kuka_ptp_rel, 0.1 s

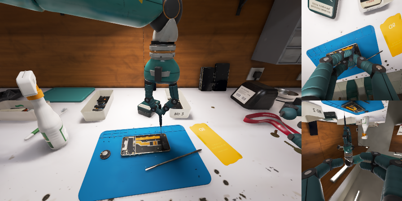R joints -15 49 3 120 -40 44 -5, 338 -222 932, 50 87 0, -87 50 -1, 33, tips 0 -26 130, 12 25 131, -12 24 131. L joints 93 24 -78 77 -95 82 -36, 481 -32 863, 0 -1 -100, -30 -95 0, 0, tips 0 9 145, 12 -7 147, -12 3 143. Torso joints 470. Base. Head -1 29. Camera 198 -1 1047, 88 -1 -48, -1 -100 0

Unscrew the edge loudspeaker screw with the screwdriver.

R: GRIP(33.7)
L: PTP_REL {A1 -0.08, A2 -0.11, A3 0.12, A4 0.24, A5 -0.23, A6 0.16, A7 7.07}
